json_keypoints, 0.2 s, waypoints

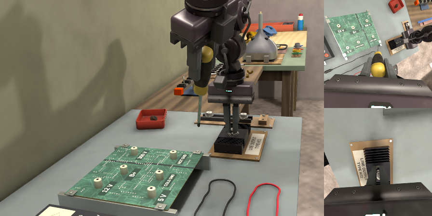R 443 -55 56, 0 0 -100, 98 -17 0, 8. L 485 219 274, 13 -49 -86, -58 -74 33, 30. Base. Camera 421 832 397, 21 -93 -30, -98 -20 -8
{"right": {"points": [443.0, -54.3, 175.5, 429.2, -52.3, 55.6, 456.5, -57.1, 55.5]}, "left": {"points": [469.5, 277.3, 378.0, 470.6, 200.3, 282.5, 499.8, 237.8, 265.9]}, "base": [0.0, 0.0, 0.000]}

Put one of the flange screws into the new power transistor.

{"right": {"points": [443.1, -54.7, 172.1, 431.0, -52.4, 52.1, 455.8, -56.8, 52.1]}, "left": {"points": [470.0, 275.7, 379.3, 479.4, 210.9, 278.2, 491.0, 226.2, 271.5]}, "base": [0.1, 0.0, 0.000]}
